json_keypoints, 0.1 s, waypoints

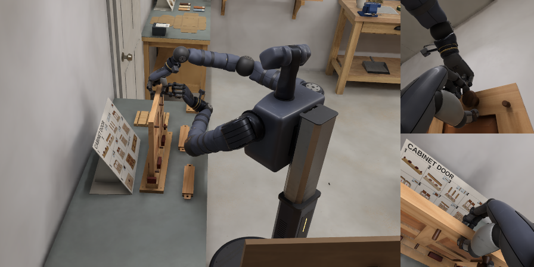R 606 192 360, 0 1 -100, 68 73 0, 18, tips 16 29 125, 24 62 125, 6 61 125, -10 43 56, -22 41 51. L 632 112 345, 69 72 5, 27 -19 -94, 24, tips 15 -19 125, 15 -74 126, 7 -43 73, -10 -41 64, -22 -40 58. Base. Camera -714 1173 1268, 59 -57 -56, -67 -74 5
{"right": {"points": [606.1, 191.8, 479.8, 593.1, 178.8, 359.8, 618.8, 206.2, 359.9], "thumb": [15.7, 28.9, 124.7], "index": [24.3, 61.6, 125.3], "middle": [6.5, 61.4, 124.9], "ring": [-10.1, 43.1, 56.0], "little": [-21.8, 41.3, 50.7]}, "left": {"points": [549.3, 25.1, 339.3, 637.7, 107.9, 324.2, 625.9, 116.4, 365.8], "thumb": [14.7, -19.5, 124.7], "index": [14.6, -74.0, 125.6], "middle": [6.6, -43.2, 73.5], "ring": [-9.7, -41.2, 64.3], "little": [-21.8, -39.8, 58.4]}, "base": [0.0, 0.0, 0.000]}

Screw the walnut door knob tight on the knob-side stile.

{"right": {"points": [605.8, 193.5, 479.7, 598.3, 185.0, 359.7, 614.1, 201.8, 359.8], "thumb": [17.1, 40.0, 122.2], "index": [22.7, 56.3, 123.3], "middle": [6.0, 54.6, 122.2], "ring": [-10.4, 42.5, 56.2], "little": [-21.2, 40.9, 51.6]}, "left": {"points": [549.6, 25.7, 340.4, 637.8, 108.4, 324.8, 626.2, 117.1, 365.8], "thumb": [14.8, -19.5, 124.8], "index": [14.6, -72.9, 125.6], "middle": [6.5, -43.7, 73.1], "ring": [-9.7, -40.2, 65.8], "little": [-20.8, -38.8, 59.5]}}
